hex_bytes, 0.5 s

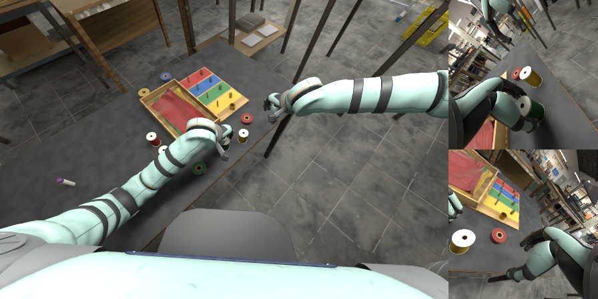R 159 469 371, 0 100 0, -24 0 97, 49, tips 13 9 105, 18 70 105, 3 70 105. L -2 537 297, 0 100 0, -53 0 -85, 48, tips 13 -9 105, 18 -70 105, 3 -70 105. Base. Camera 582, -1 90 44, 100 1 0

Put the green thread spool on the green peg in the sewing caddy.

80080080080080080065D8008008008008008008008008007F97FD8088008008008767FF7C18007FF83E800800842800800800800
